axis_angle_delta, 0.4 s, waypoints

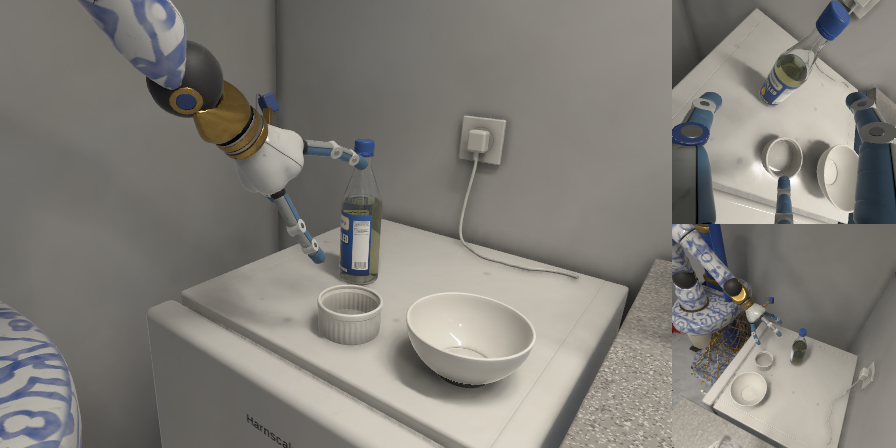R 126 526 1019, 5 74 -67, 100 1 8, 142, tips 0 -82 147, 71 41 147, -71 41 147. Camera 554 37 1226, -59 73 -34, 78 63 3

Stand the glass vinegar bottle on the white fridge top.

position: 0.0 12.2 -6.0; rotation: 0.82 0.37 -0.44 9.5; thumb: 0.0 0.0 0.0; index: 0.0 0.0 0.0; middle: 0.0 0.0 0.0
